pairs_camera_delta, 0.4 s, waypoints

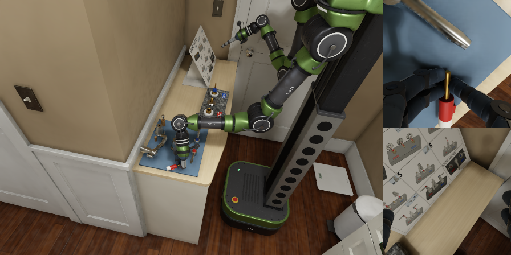R 267 -548 1535, -37 13 92, 85 -34 39, 126, tips 0 -75 146, 12 74 147, -12 74 147. L -56 181 1166, -12 68 72, 32 72 -62, 3, tips 0 10 145, 12 -10 146, -12 -9 146. Base. Camera 988, 5 -70 -71

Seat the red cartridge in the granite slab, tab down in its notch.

R: position x=+0 y=+0 z=+0 rotation rx=-0.5 ry=+0.4 rz=-0.3 index index_x=+0 index_y=+0 index_z=+0 middle middle_x=+0 middle_y=+0 middle_z=+0 | L: position x=+1 y=-21 z=-21 rotation rx=-0.8 ry=-0.3 rz=+0.2 grip=-3 thumb thumb_x=+0 thumb_y=-12 thumb_z=-5 index index_x=+0 index_y=+9 index_z=-3 middle middle_x=+0 middle_y=+10 middle_z=-4 | base forward=+0 left=+0 turn_left=+0.0
